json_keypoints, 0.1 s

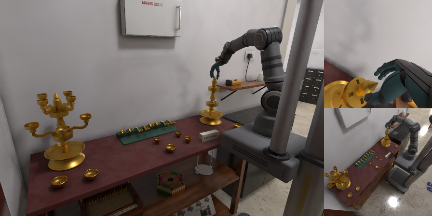R 530 -125 323, 1 0 -100, 97 -23 1, 44, tips 13 11 105, 20 67 105, 5 68 105. Base. Camera -350 845 523, 80 -51 -32, -53 -85 1
{"arm": {"points": [529.4, -124.6, 442.7, 499.2, -117.6, 322.4, 561.2, -132.5, 322.9], "thumb": [12.7, 11.1, 104.6], "index": [20.2, 67.3, 105.3], "middle": [4.9, 67.7, 105.0]}, "base": [0.0, 0.0, 0.000]}

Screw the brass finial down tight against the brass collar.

{"arm": {"points": [529.7, -125.1, 427.5, 502.0, -118.5, 307.3, 558.9, -132.3, 307.7], "thumb": [12.7, 13.1, 104.6], "index": [20.2, 65.3, 105.3], "middle": [4.9, 65.7, 105.0]}}
